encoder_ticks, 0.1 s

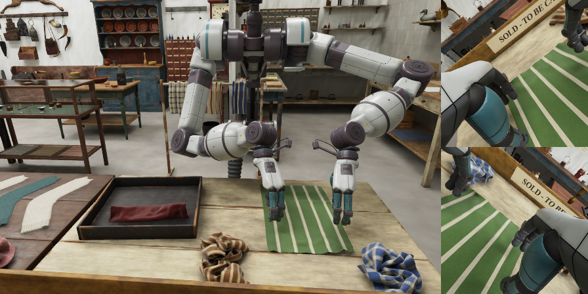R joints 42 12 -47 104 6 -84 39, 652 79 858, 1 0 -100, 98 19 1, 65, tips 22 15 153, 30 101 154, 6 101 154. L joints 74 64 -88 112 32 -49 63, 652 286 858, 3 0 -100, -99 11 -3, 65, tips 21 -15 153, 30 -101 154, 6 -101 155. Torso joints 533. Base. Camera 1499 11 1402, -93 -11 -36, -11 99 -2
2529,2190,1518,3231,2116,1098,2490,65,22,15,153,30,101,154,6,101,154,2895,2771,1052,3318,2410,1488,2769,65,21,-15,153,30,-101,154,6,-101,155,533,0,0,2048

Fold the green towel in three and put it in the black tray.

2524,2189,1515,3221,2104,1112,2494,65,22,15,153,30,100,154,6,100,154,2886,2762,1053,3308,2395,1486,2778,65,22,-16,153,30,-101,154,6,-100,155,533,0,0,2048
